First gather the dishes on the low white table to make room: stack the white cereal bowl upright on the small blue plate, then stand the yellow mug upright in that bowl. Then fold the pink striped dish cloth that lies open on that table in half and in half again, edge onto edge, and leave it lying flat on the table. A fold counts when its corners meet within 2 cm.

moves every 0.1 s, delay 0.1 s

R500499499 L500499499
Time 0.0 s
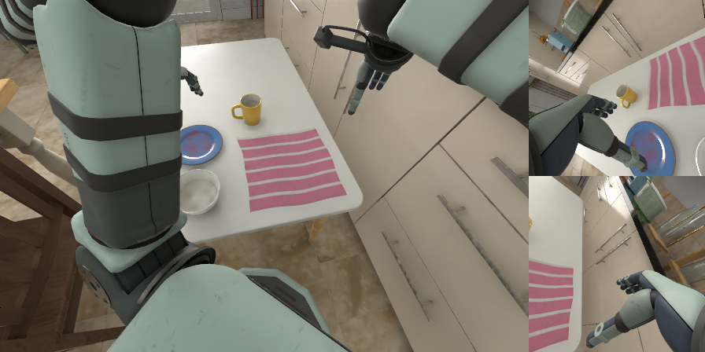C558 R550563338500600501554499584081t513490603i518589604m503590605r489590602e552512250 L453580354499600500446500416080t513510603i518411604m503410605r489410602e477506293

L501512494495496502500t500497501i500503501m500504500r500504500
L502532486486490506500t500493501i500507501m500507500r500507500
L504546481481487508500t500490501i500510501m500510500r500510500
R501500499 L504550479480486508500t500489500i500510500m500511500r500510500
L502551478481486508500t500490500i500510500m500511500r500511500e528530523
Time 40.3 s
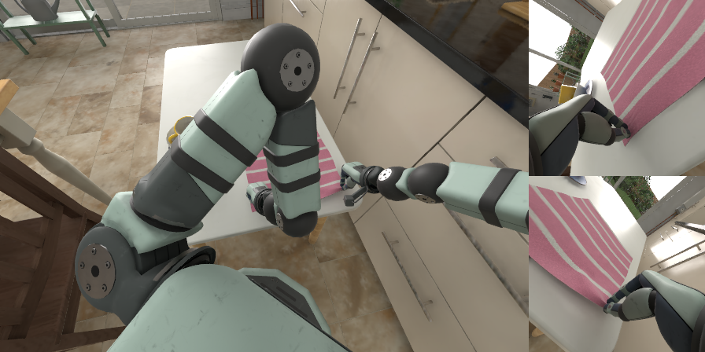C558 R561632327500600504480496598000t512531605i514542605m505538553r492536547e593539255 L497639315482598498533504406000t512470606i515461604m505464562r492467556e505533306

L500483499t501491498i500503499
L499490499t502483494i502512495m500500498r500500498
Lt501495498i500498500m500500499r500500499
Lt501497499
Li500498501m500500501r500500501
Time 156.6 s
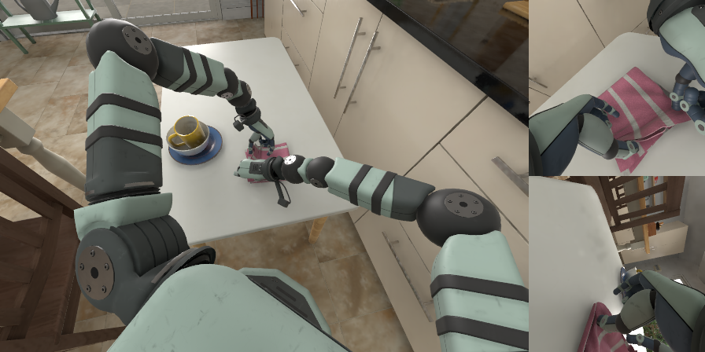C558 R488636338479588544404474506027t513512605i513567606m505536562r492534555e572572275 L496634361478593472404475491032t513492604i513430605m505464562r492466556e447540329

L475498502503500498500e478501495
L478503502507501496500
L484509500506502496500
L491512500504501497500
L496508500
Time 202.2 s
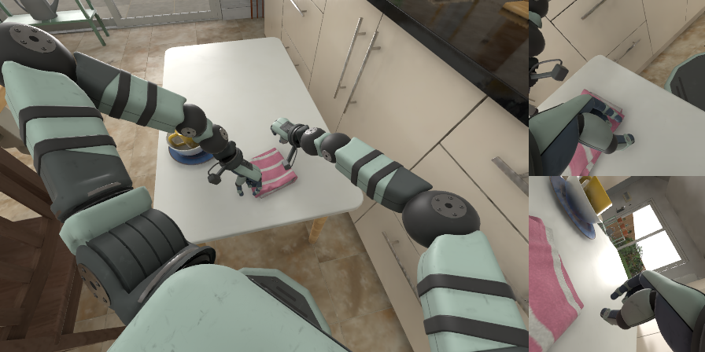C558 R514629372495589545436463567010t513523604i513555605m506537562r492534556e568575276 L489637323487596474402483488015t513480605i512442605m505464563r492466556e423538318

L500505499
L502503498
L503500496
L503499494
L502499495i500499500
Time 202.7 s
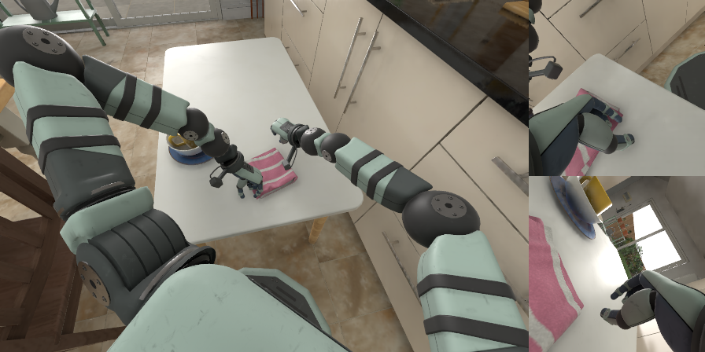C558 R514629372495589545436463567010t513523604i513555605m506537562r492534556e568575276 L490639322487596474402483488015t513480605i512442605m505464563r492466556e424539319

L502499495
L503499495
hold
hold
hold
L499494499
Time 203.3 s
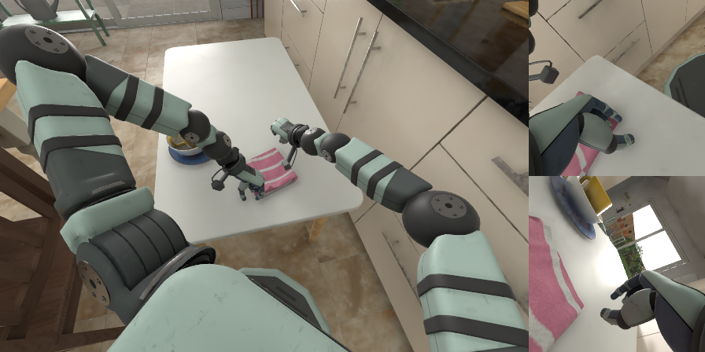C558 R514629372495589545436463567010t513523604i513555605m506537562r492534556e568575276 L491639320487596474402483488015t513480605i512441605m505464563r492466556e425539320

L498488500
L495488505
L492491510
L494495507
hold
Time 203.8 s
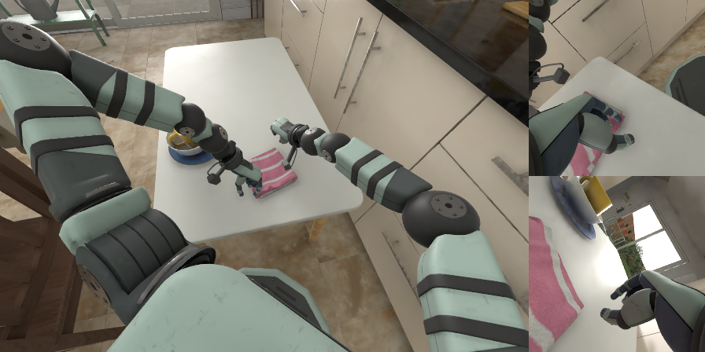C558 R514629372495589545436463567010t513523604i513555605m506537562r492534556e568576277 L489634323487596474402483487015t513480605i512441605m505464563r492466556e422536317

hold
R508490494t500498500i500502500 L497487501t500501499i500499500
R516480489e523490493 L494475503
R522476485500502501500t500495500i500505500 L493470504t500504500i500496500
R523478484499503501500t500499500i500502500 L492472506t500502500i500498500e490491485
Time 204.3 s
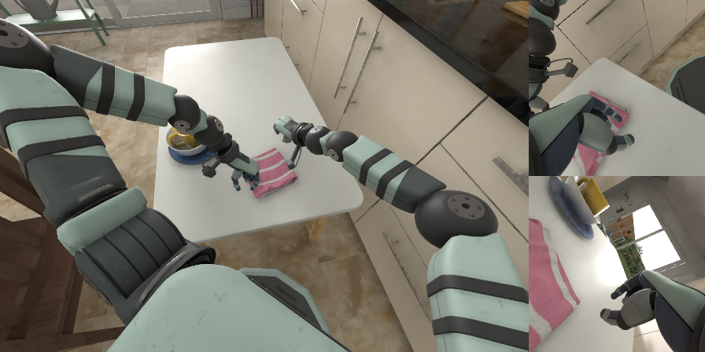C558 R518625370496589545436463567012t513522604i513556605m506537563r492534556e573573275 L487629324487596474402483487016t513481604i513440605m505464563r492466556e420534312

R521483486499503500500t500496500i500504500 L492478508t500505500i500496500e495491489
R518487488499503500500t500494500i500506500m499500500 L493484507499500500500t500507500i500494500e519470488
R518488489499503501500t500491500i500509500 L493485507t500510500i500491500e535459486
R522486486498503502500t500499500i500501500 L493481508t500501500i500499500e535464485
R526482483498505501500t500498500i500502500 L490477511t500502500i500498500e533470485
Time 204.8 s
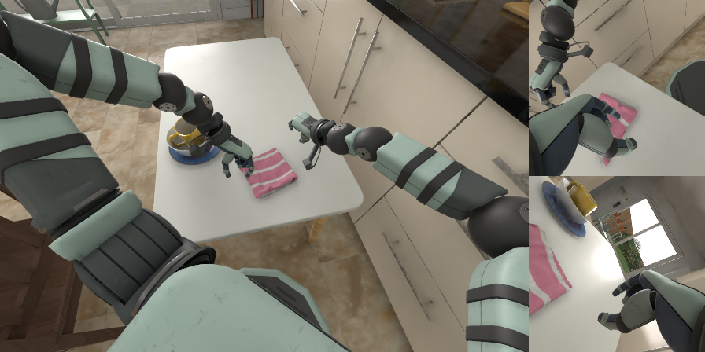C558 R530615362497590544441463572025t513513604i513566605m505536562r492534556e588566267 L482616329487595473402483488030t512490604i513431605m505464563r492466556e428517302

R529480481498506501500t500498500i500502500 L488475512t500502500i500498500e531475486
R530480480498505501500t500494500i500506500 L488474512t500506500i500494500e526482488
R530480480498505501500t500498500i500502500 L488474513t500502500i500498500e520487491
R530479481498506501500t500496500i500503500 L488474513t500504500i500496500e516491493
R530480481498506502500 L488475513e511494495
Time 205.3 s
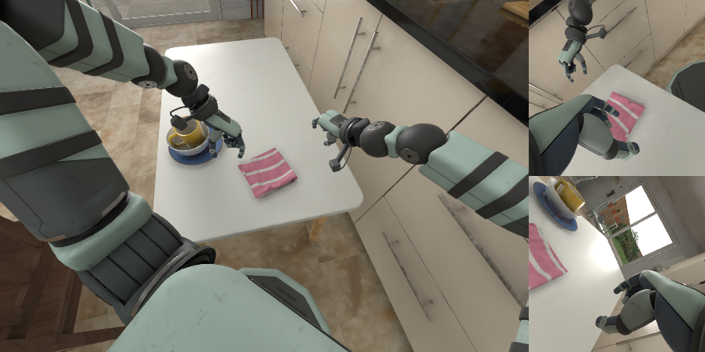C558 R544606353499591541449464578030t513510604i513569606m505536562r492534556e599559258 L476604335487596474402483488035t512493604i512428605m505464563r492466556e439508296

R531480480498506502500t500494500i500505500 L488475513t500506500i500494500e508497497
R524484484498504501500t500492500i500508500 L491480509t500508500i500493500e505498499
R510492492t500490500i500510500 L495490503t500510500i500491500
Rt500489500i500511500 Lt500511499i500490499
R500500500t500489499i500510498 Li500493498
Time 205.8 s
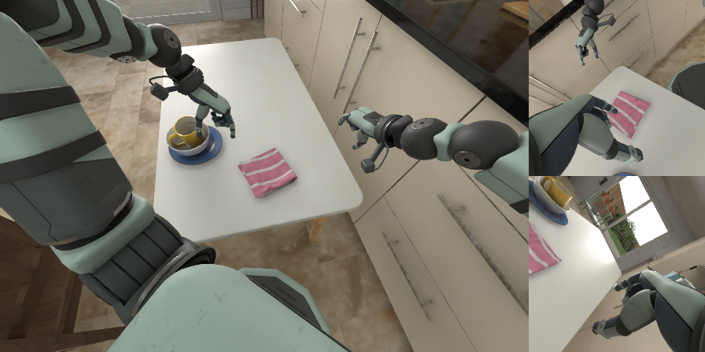C557 R557598345500592538456466583044t513501605i513578606m505536562r492534556e606554249 L471593341486596474402483488049t512503605i512418606m505464563r492466556e443506294

Rt500492498i500507498
Rt500496499i500504499
hold
L501500499
hold
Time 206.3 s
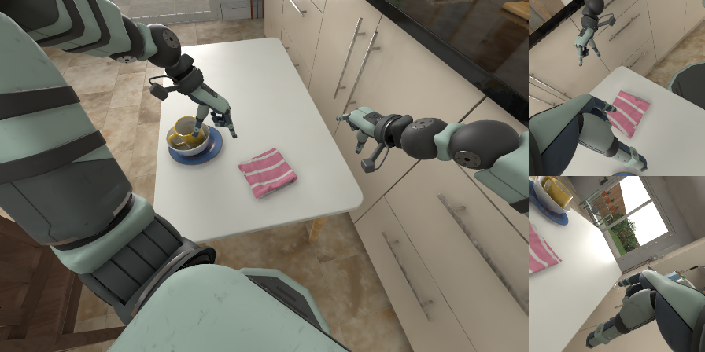C558 R557598345500593538456466583061t512489603i513589604m505536562r492534556e606554248 L471593341487596474402483488058t512510603i512415605m505464563r492466556e443506294

hold
hold
hold
hold
hold
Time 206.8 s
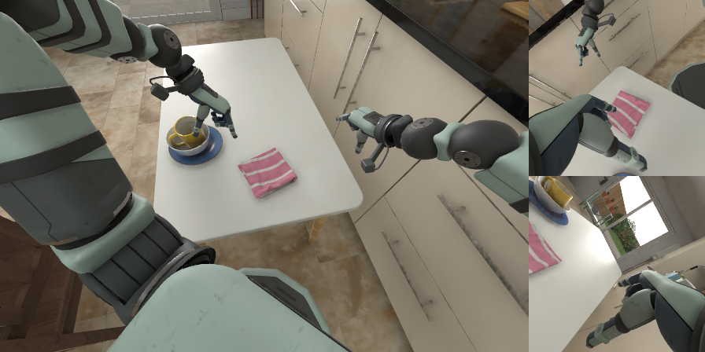C558 R557598345500593538456466583061t512489603i513589604m505536562r492534556e606554248 L471593341487596474402483488058t512510603i512415605m505464563r492466556e443506294

hold
hold
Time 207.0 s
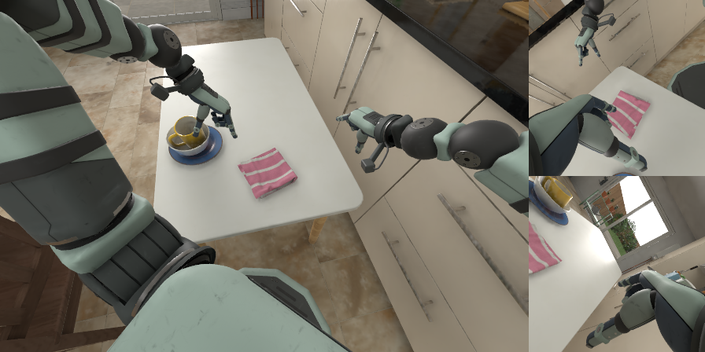C558 R557598345500593538456466583061t512489603i513589604m505536562r492534556e606554248 L471593341487596474402483488058t512510603i512415605m505464563r492466556e443506294

hold
hold
hold
hold
hold
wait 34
done
